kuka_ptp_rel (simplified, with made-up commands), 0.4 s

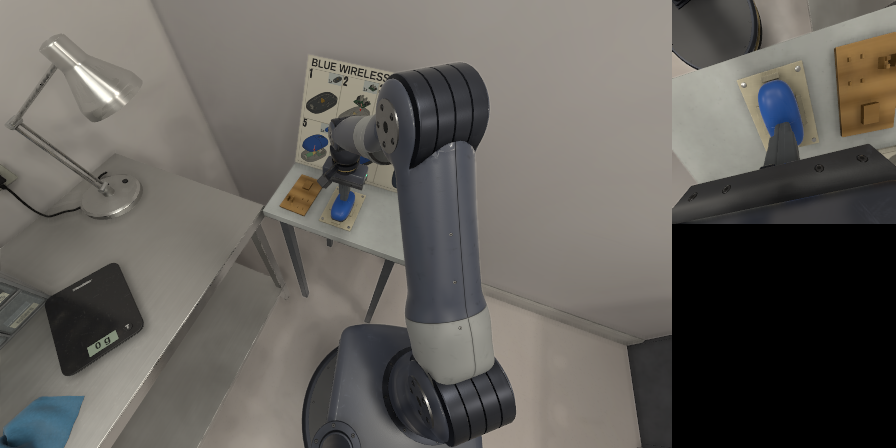R joints -27 48 77 0 54 -141, 512 233 901, 1 0 -100, 19 98 0, 0. Torso joints 521. Base. Camera 9 166 1533, 53 10 -84, 18 -98 0

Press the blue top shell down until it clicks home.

PTP_REL {A1 0.04, A2 1.54, A3 0.30, A4 -0.01, A5 -1.82, A6 -0.02}
GRIP(0.3)
SET_torso({t1 -1.3})
